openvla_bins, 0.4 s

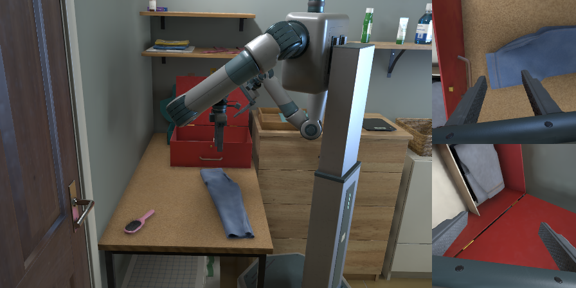R 64 -205 1946, -65 49 58, -56 -82 7, 128. L 12 11 1764, -2 94 33, 17 33 -93, 62. Base. Camera 1548, 2 -94 -34

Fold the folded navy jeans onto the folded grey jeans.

128 128 128 128 128 128 254 127 163 149 122 134 130 118 128 128 128
